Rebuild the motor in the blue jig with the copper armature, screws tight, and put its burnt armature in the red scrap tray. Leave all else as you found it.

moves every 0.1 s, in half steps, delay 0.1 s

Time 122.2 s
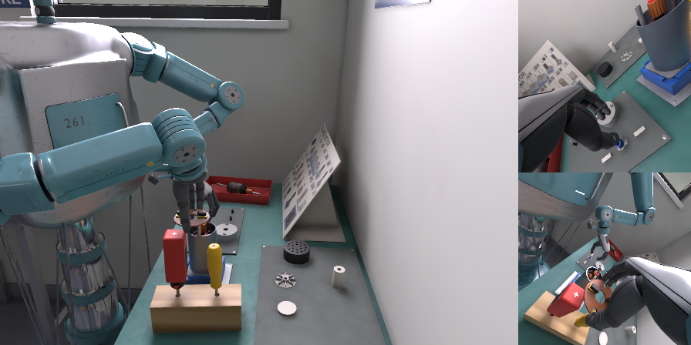C523 R468593411500600501505499600065t515507624i524587625m507588625e406556358 L458639490500600500400500505036t515479624i524428625m507428626e474561543

R497518560 L484530524e475518524
R497516560 L491514510e487510514
R497516560 Le495504504
R497516560 L500500500
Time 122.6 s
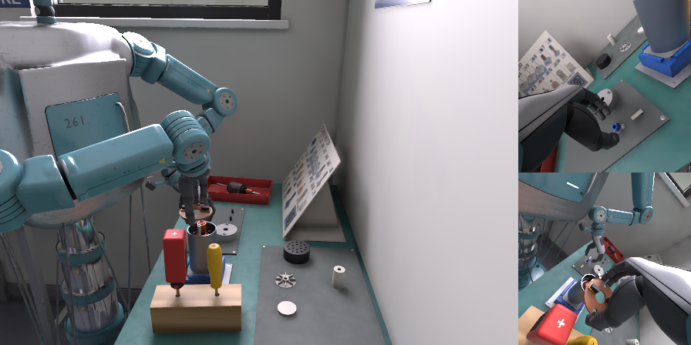C523 R467597424500600501505499600065t515507624i524587625m507588625e409559363 L455644494500600500400500505036t515479624i524428625m507428626e469566549

R498516557
R501516552
R503514547
R502512540
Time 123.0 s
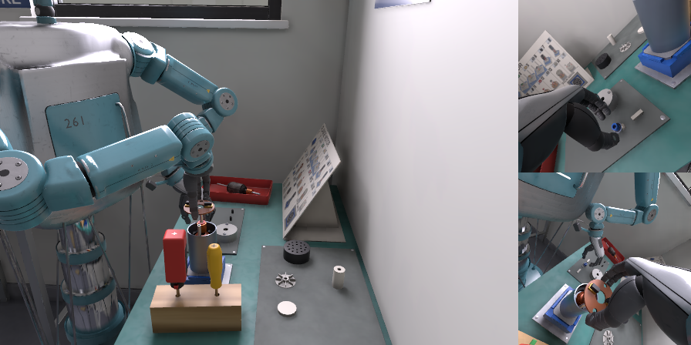C523 R467600436500600501505499600065t515507624i524587625m507588625e412561369 L455644494500600500400500505036t515479624i524428625m507428626e469566549

R502510530
R503504516
hold
R500500500
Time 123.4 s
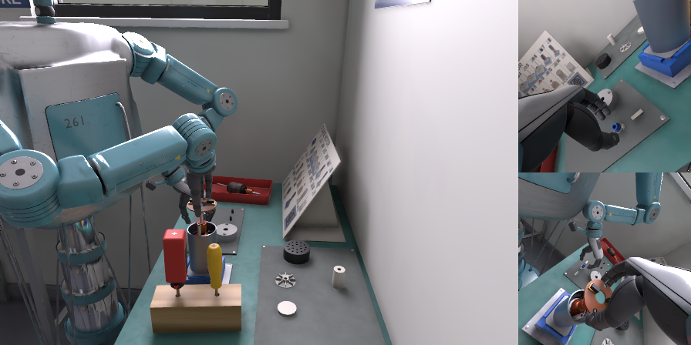C523 R468602441500600501505499600065t515507624i524587625m507588625e414563373 L455644494500600500400500505036t515479624i524428625m507428626e469566549

hold
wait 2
R497516497 L503514501
R496532495 L505528502
R497536497500502500500 L505532502
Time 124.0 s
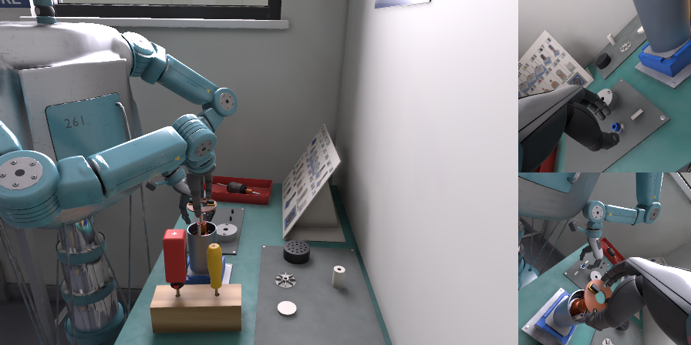C523 R467603441500600501505499600065t515507624i524587625m507588625e414563373 L455645494500600500400500505036t515479624i524428625m507428626e468566549

R497528499 L503528501
R497522499 L500524500
R500516500 L500518500
R500508500 L500510500
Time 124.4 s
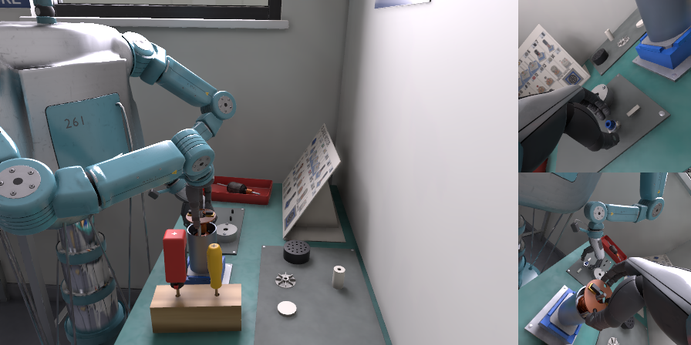C523 R467610441500600501506499600065t515507624i524587625m507588625e412566374 L456652495500600500400500505036t515479624i524428625m507428626e467569548

L500504500
hold
R500500500
hold
R500502500499500498500
R501502502
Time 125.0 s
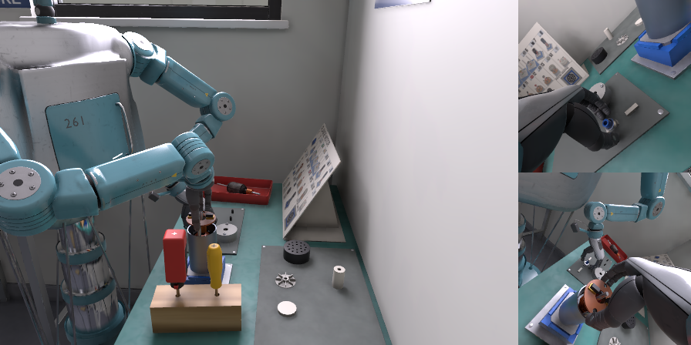C523 R467611441500600501506499600065t515507624i524587625m507588625e412567374 L456653495500600500400500505036t515479624i524428625m507428626e467569547

R501502502
R500502500
R500502500
hold
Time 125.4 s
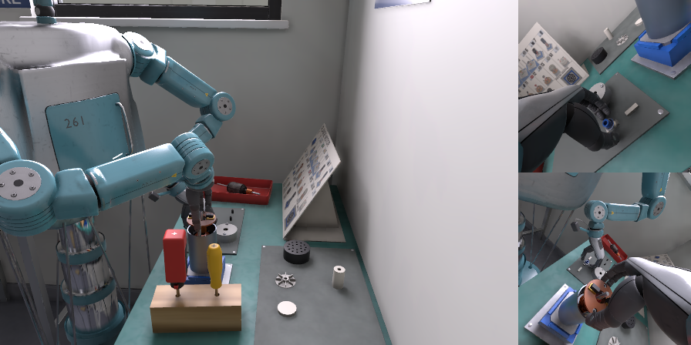C523 R467611441501600501506499600065t515507624i524587625m507588625e412567374 L456653495500600500400500505036t515479624i524428625m507428626e467569547

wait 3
R500502500
R500504500
R500506500
R500506500
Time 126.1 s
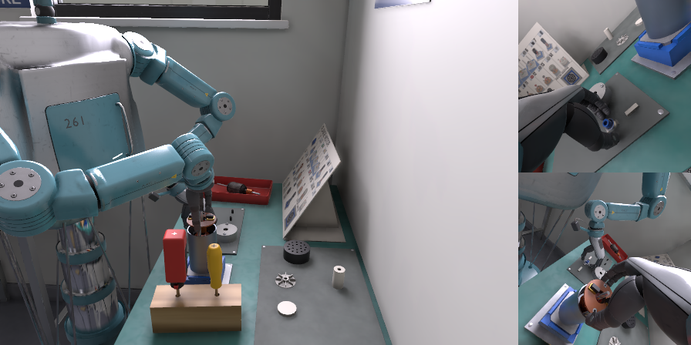C523 R467612441501600501506499600065t515507624i524587625m507588625e412567374 L456653495500600500400500505036t515479624i524428625m507428626e467569547

R500506500
R500508500
R500510500
R500510500
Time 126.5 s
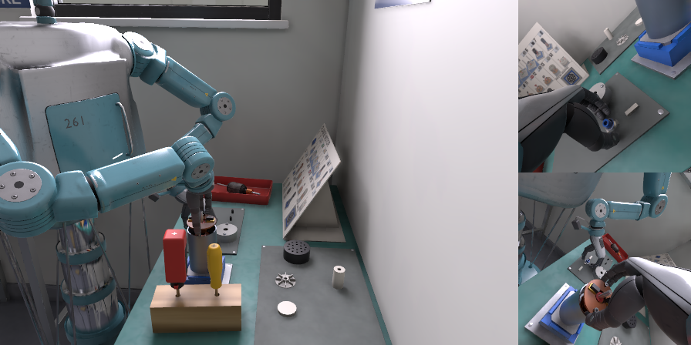C523 R467613441501600501506499600065t515507624i524587625m507588625e411568374 L456653495500600500400500505036t515479624i524428625m507428626e467569547

R500510500
R500510500
R500510500
R500510500
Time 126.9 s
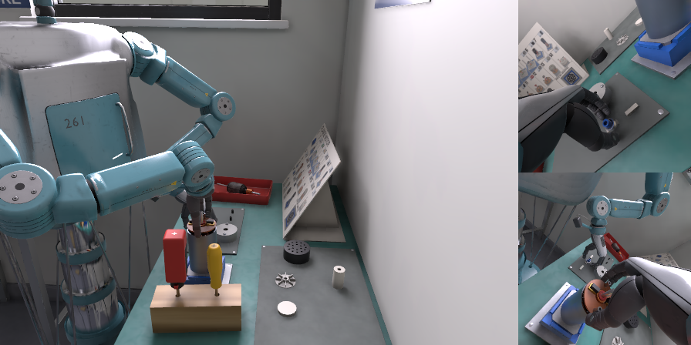C523 R467616441501600501506499600065t515507624i524587625m507588625e411569375 L456653495500600500400500505036t515479624i524428625m507428626e467569547

R500510500
hold
R500502500
hold
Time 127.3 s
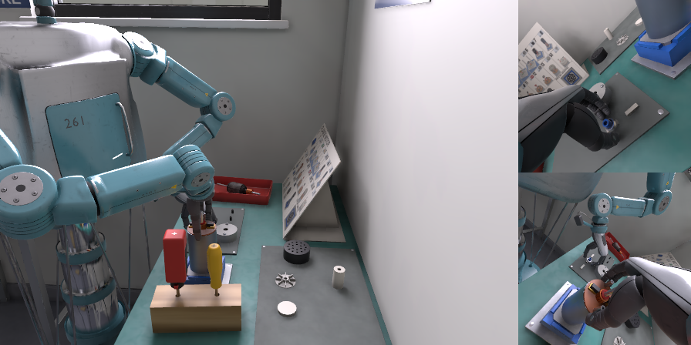C523 R467617441501600501506499600065t515508624i524587625m507588625e411569375 L456653495500600500400500505036t515479624i524428625m507428626e467569547

hold
Rt500505500i499497500m500498500 Lt500497500i500503500m500504500
Rt500501500i500499500m500499500 Lt500495500i500504500m500506500
Rt500499500i500501500m500501500 Li500504500
Rt500499500i500502500m500502500 Lt500496500i500504500m500506499
Rt500498500i500502500m500502500 Lt500497500i500504500m500506499
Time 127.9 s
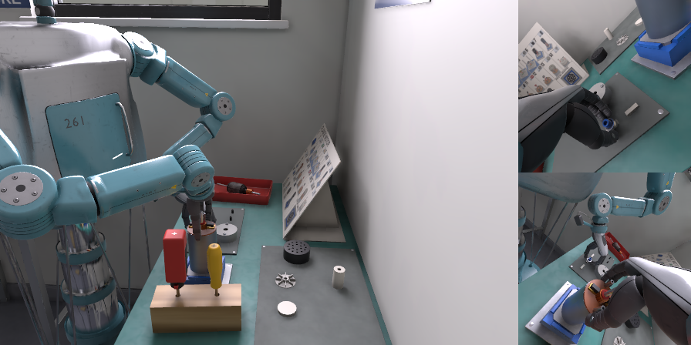C523 R467618441501600501506499600068t515506624i524588625m507589625e411569375 L456653495500600500400500505027t515474624i524432625m507433625e467569547

Rt500497500i500503500m500503500 Lt500497500i500504500m500505500
Rt500494500i500505500m500505500 Lt500497500i500504500m500504500
Ri500503500m500503500 Lt500496500i500504500m500504500
Lt500499500i500504500m500505500
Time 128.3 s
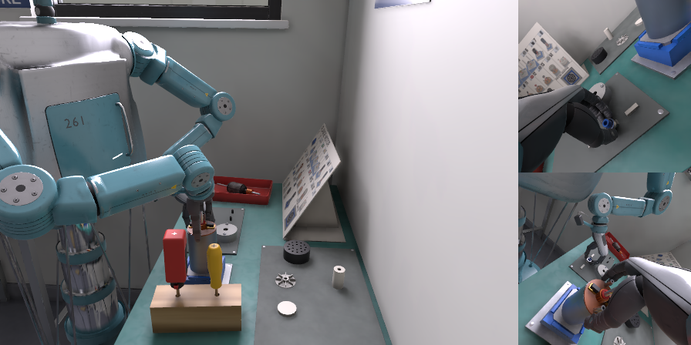C523 R467618441501600501506499600076t515502624i524593626m507593625e411569375 L456653495500600500400500505019t515471624i524436625m507439625e467569547

Lt500501500i500504500m499500500
Li500505500m500499500
Lt500495499i500500499m500502499
Lt501490498i499501499m500505498
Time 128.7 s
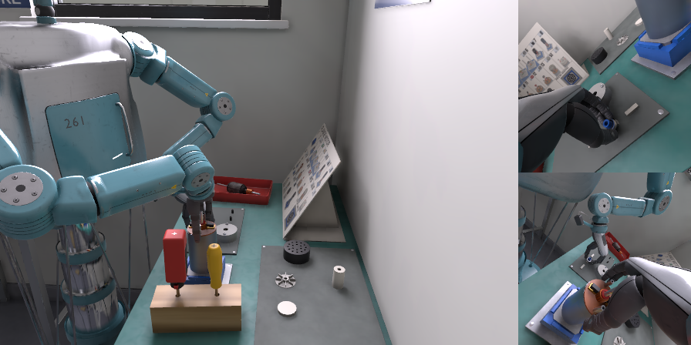C523 R467618441501600501506499600078t515500624i524593625m507594625e411569375 L456653495500600500400500505018t515473624i524440626m506440625e467569547

Lt501491498i499500499m500504498
R500496500 Lt501494499m500502499
R500478500 Li500503499m500503499
R499460498 L500496500t500493498
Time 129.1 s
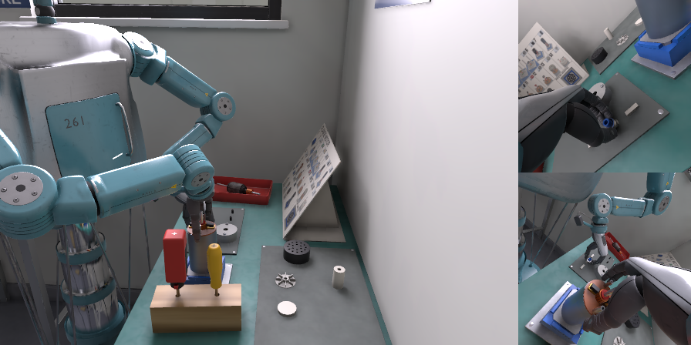C523 R467617441501600501506499600078t515500624i524593625m507594625e411569375 L456653495500600500400500505016t515470624i524438625m507441625e467569547

R499446498 L500480500e506490499
R499438498 L502460495e512482502
R498436494 L513442479m499504498e516478497
R498436481 L524430464e522476491
